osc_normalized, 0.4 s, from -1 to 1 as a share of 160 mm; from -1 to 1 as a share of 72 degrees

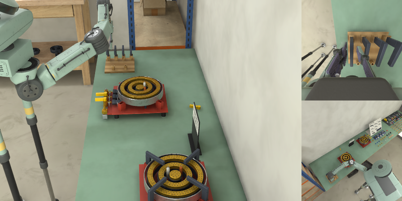R 398 597 111, -2 6 -100, 97 24 0, 28. Base. Camera 1027 -1223 1005, -17 81 -56, 98 19 -1

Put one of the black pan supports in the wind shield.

[0.002, -0.004, -0.066, 0.000, 0.000, 0.000, 0.54, 0.000, 0.000, 0.000]
